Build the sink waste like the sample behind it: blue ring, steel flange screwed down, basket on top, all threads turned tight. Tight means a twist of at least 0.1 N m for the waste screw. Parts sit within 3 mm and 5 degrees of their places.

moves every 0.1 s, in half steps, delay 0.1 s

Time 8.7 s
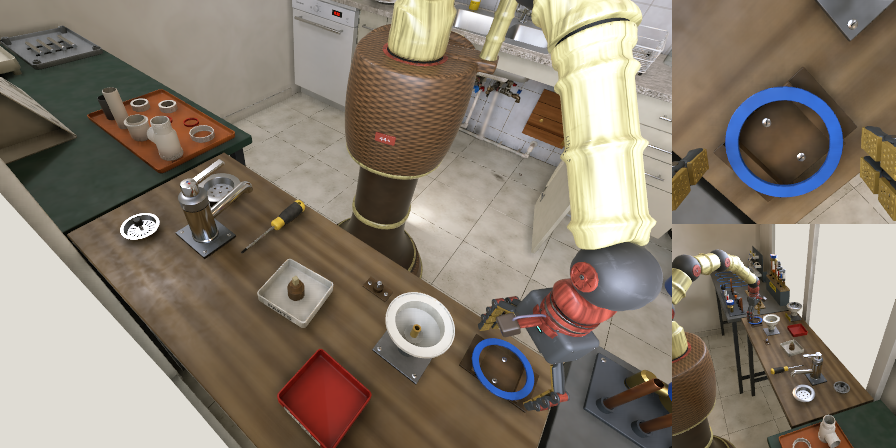C547 R586646304500600501482499598123e574517390

R500510502
hold
hold
hold
R498496504498500500479
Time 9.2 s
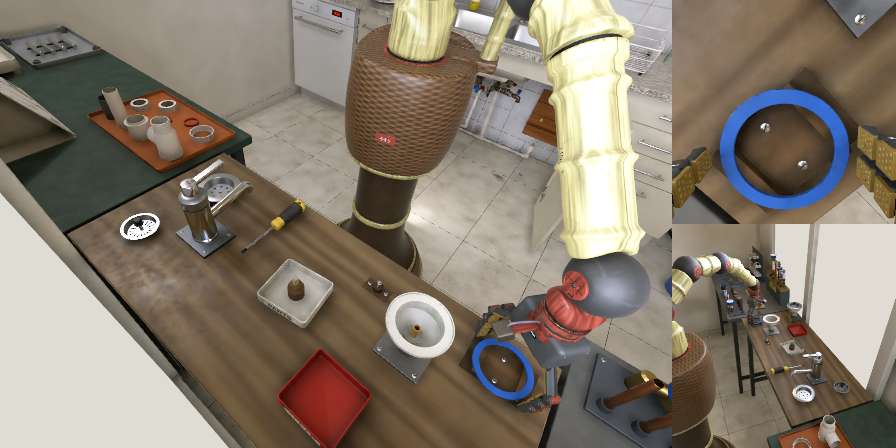C547 R587650303500600500482500598122e574520390

hold
hold
hold
hold
hold
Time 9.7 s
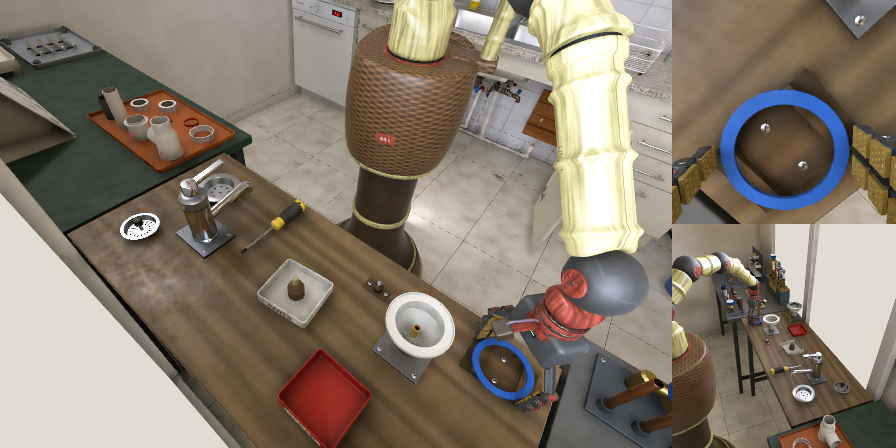C547 R586650304500600500482500598112e574519390

hold
hold
R500500500500500500492
hold
hold
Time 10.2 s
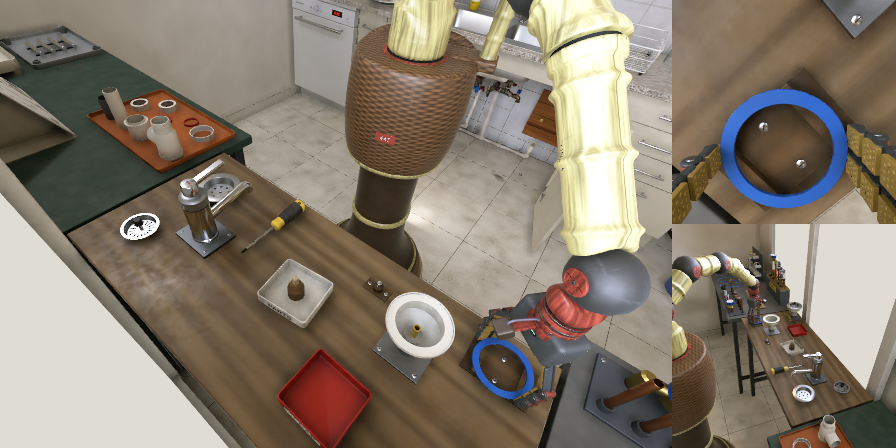C547 R587649304500600500482500598107e574520390

hold
hold
hold
hold
R498482504498498500500
R497460506498496500500
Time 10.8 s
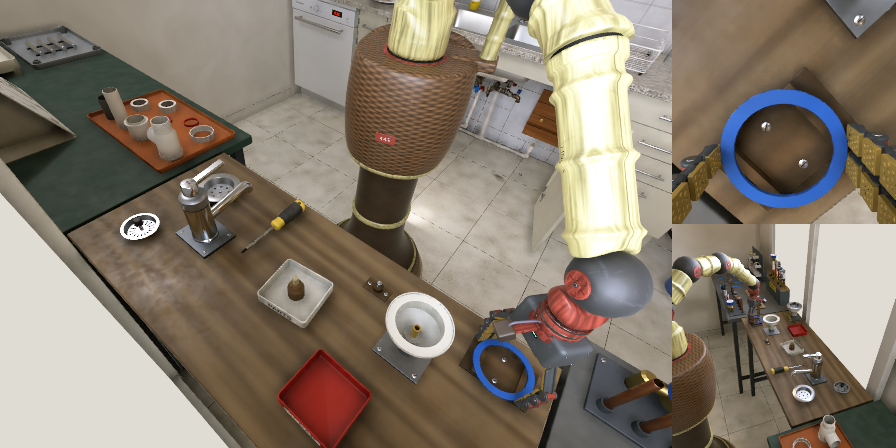C547 R587649303500600501482499598107e574520390

R490424505498488500500
R481402510500480500500
R463396513502478500500
R448402516502478500500
R430418518502482500500
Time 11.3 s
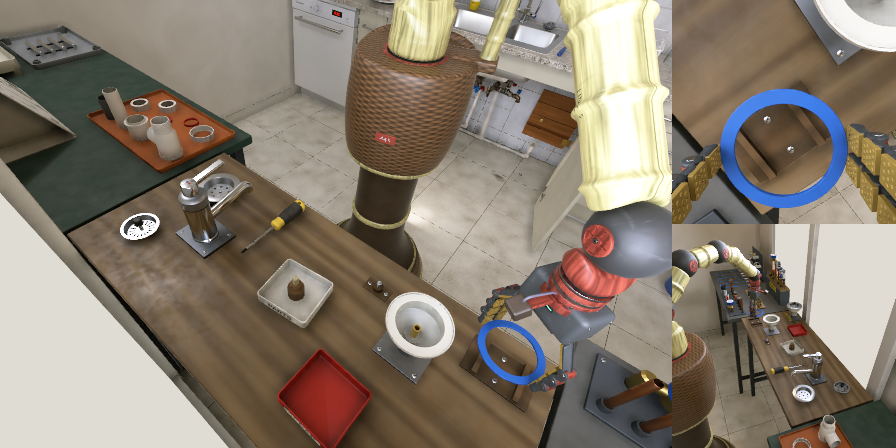C547 R581630305500600500469500595107e571505394

R416432521500484500500
R405452526502486500500
R401464527502486500500
R408482524502488502500
R418496521500490502500
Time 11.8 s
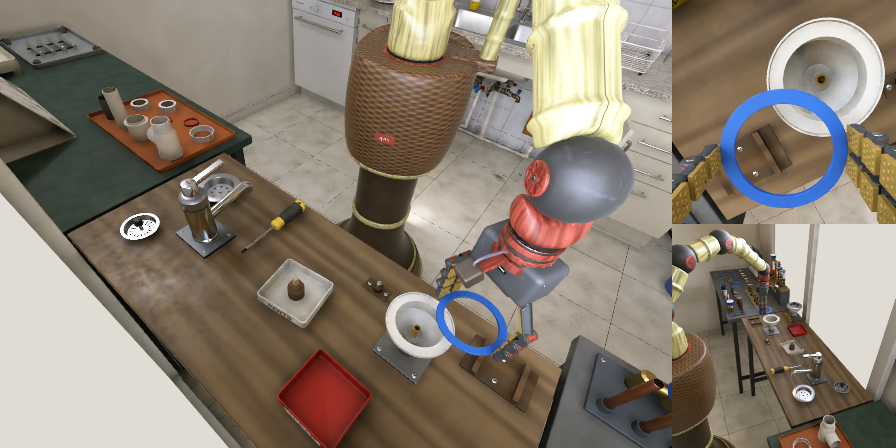C547 R559617310501600500456500590107e560491399

R434508518500494502500
R448512516500494500500
R465510513
R479506508
R490502505500498502500
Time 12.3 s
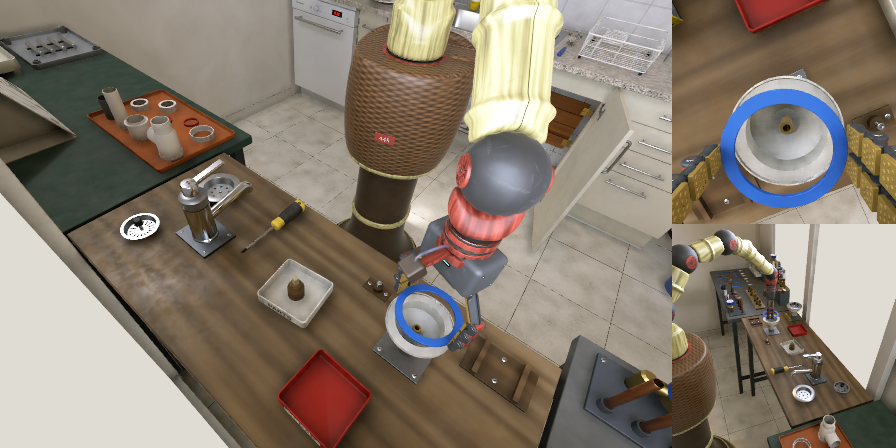C547 R546620313501600500451500587107e552490400

R496498504
hold
hold
R498506502
R498518502
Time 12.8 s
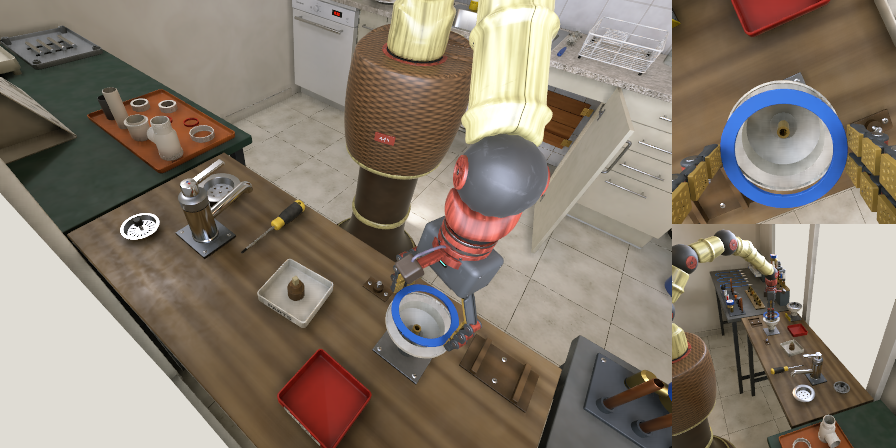C547 R545620313500600500450499587107e551490400

R498524502
R500522502
R500514504498500500500
R500508504498500500511
hold
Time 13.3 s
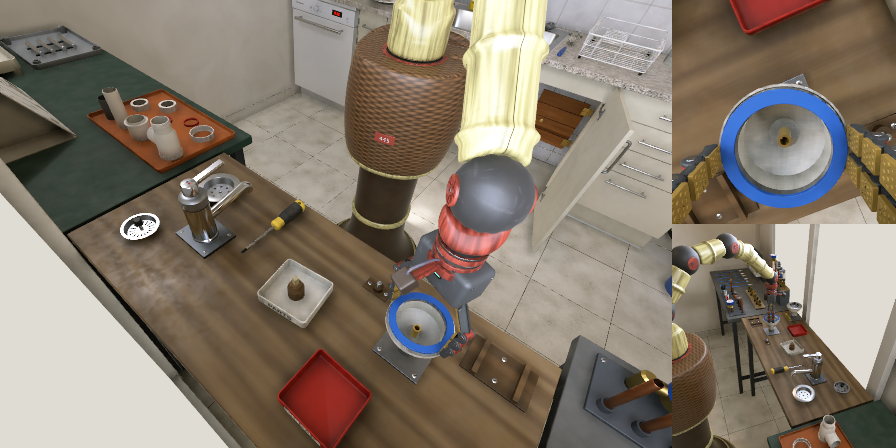C547 R545626313500600500450500587107e551494399

hold
hold
hold
hold
hold
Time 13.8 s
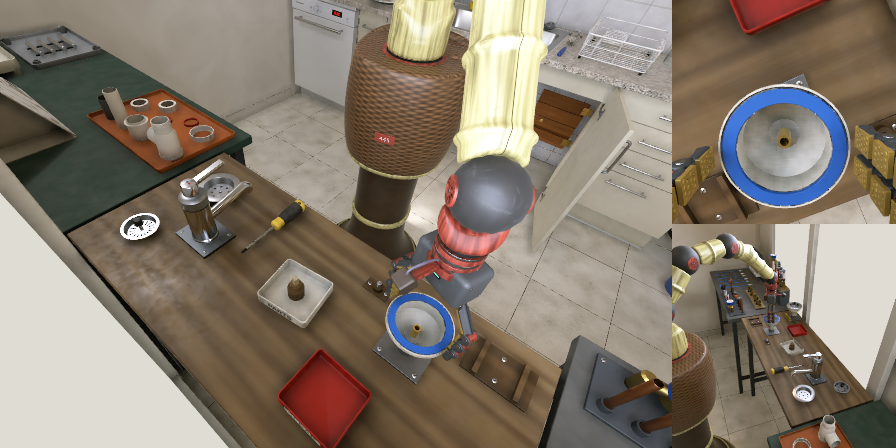C547 R545626313500600500450500587118e551494399

hold
R500476504
R495454510496500502510
R483432531488502505500
R468430561479504508500
R455430580475506512500
R448436588473506514500
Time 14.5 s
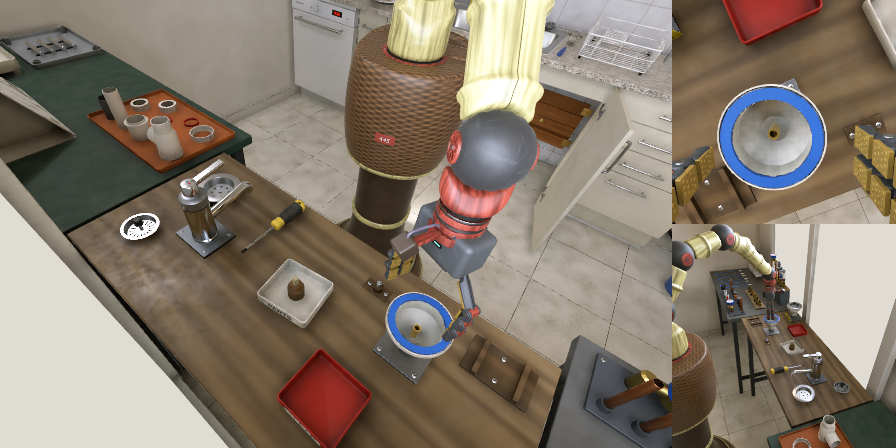C547 R542616318497600492451506587119e551480408

R442444587475508516500
R438452587475510516500
R439454583476510518500
R439458581478510518500
R441460577479512516500
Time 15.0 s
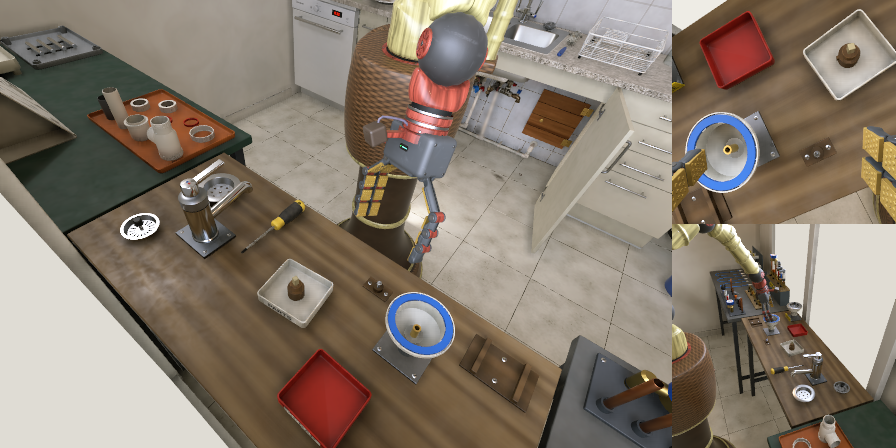C547 R527602340483593469455521587128e550460434

R441464573480512516500e504496589
R438466571485514515500
R431468574493516509500
R423466580497518506500
R418470583502518502500
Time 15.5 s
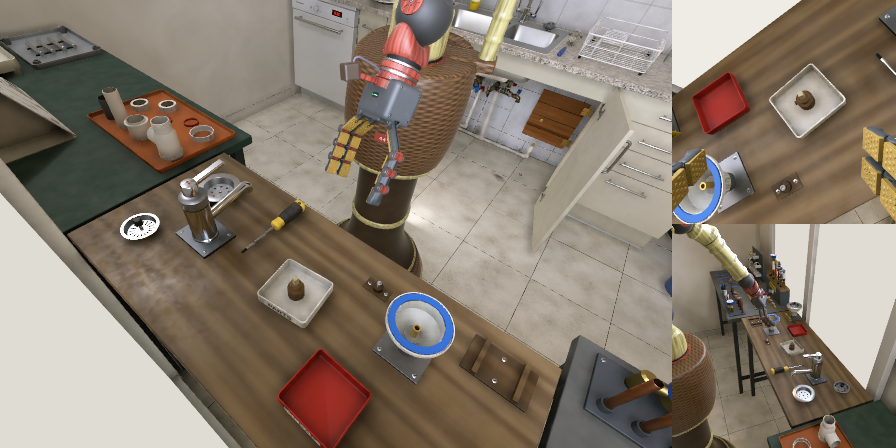C547 R512594359468585457462530587128e550458458

R414474583504520502500
R413476581504522502500
R411480578504522502500
R409482578504522502500
R407490578504524502500
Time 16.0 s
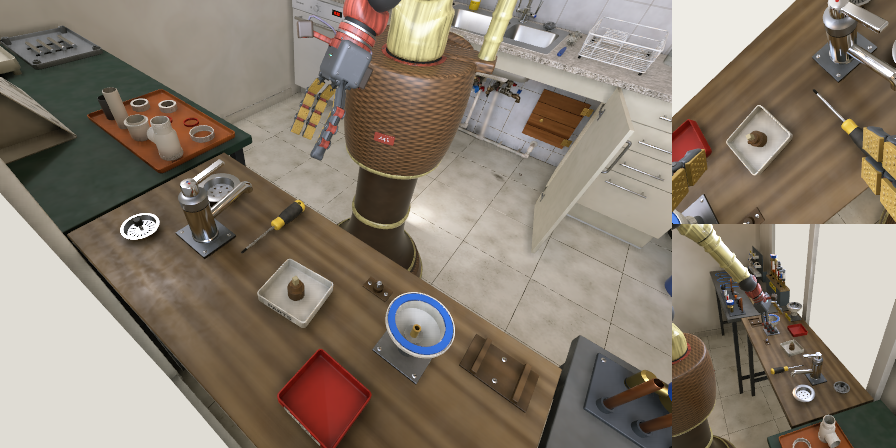C547 R491588379461585464476529593128e548452469

R403496574504524502500
R402502570504524502500
R400510567504524504500
R400518563504522502500
R402530560506520497500
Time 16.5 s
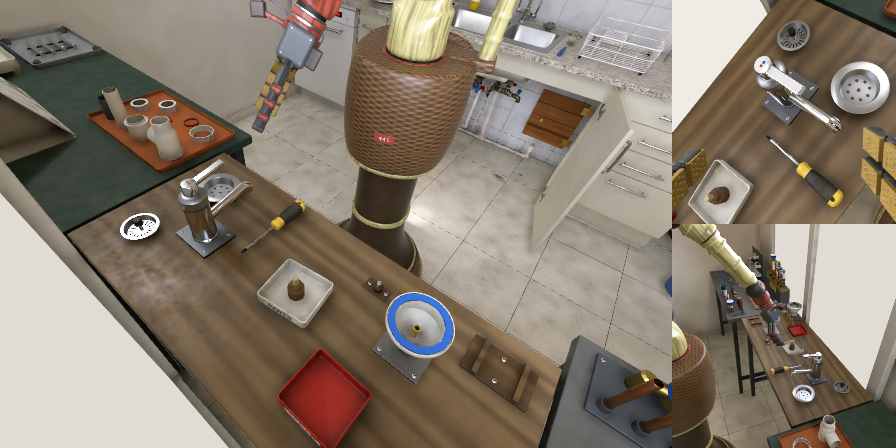C547 R467588397454585474495527596128e541452472

R405538554507520491500
R414550545509516485500
R422556537512514481500e400520451
R429568532512510477500
R437580531510508473500
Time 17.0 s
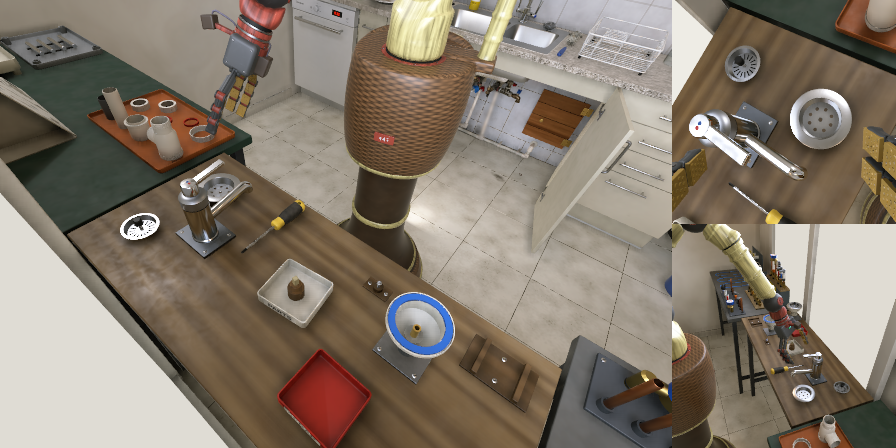C547 R444599409460591486511520597128e521454462

R446594525509506471500
R454604520509504471500
R469602513508502473500
R483594509506500476500
R493580505506500480500
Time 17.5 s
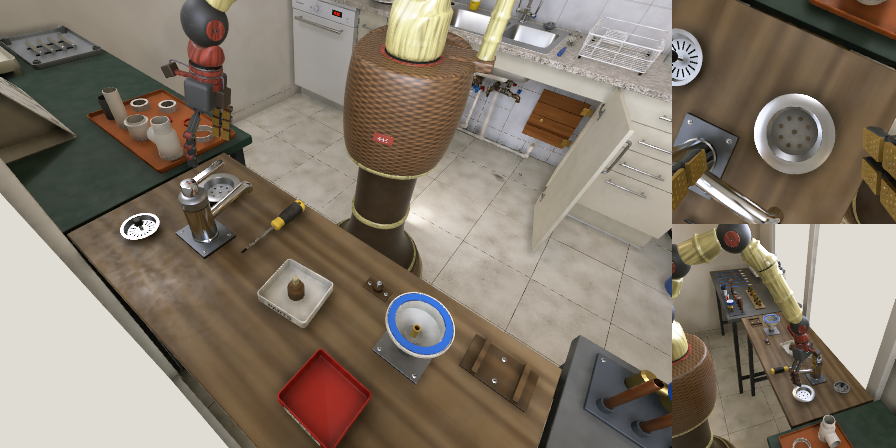C547 R431624414485599496520507598128e492469451

R498566504504498482500
R500546502503498488500
R502534502501500492500
R504516500500500496500
hold
